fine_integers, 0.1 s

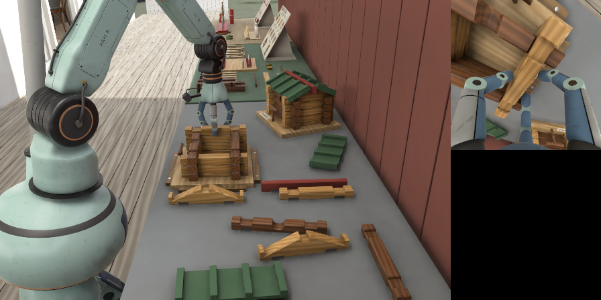R 407 184 102, -1 -4 -100, 43 90 -4, 49, tips 0 -33 147, 28 16 147, -28 16 147. Base. Camera -27 -947 604, 34 83 -43, 92 -40 -5
40660,18374,10169,-6856,-30642,695,4869,0,-3262,14686,2798,1612,14672,-2759,1645,14671,0,0,0

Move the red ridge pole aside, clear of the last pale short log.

40660,18375,10666,-6855,-30641,698,4854,0,-3249,14686,2803,1605,14594,-2769,1634,14593,6,7,0
